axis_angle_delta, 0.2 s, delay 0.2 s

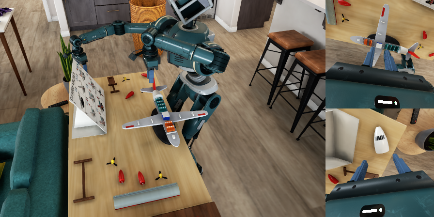R 570 -440 119, -1 0 -100, 28 -96 0, 72. L 403 230 377, 1 0 -100, -26 -96 0, 29. Base. Camera 894 1173 1069, -39 -66 -64, -86 51 1

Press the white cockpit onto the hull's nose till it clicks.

right position: 0.8 -0.8 -5.1; rotation: -0.13 -0.56 -0.82 1.2
left position: 0.0 0.0 0.0
base: 0.0 0.0 0.0
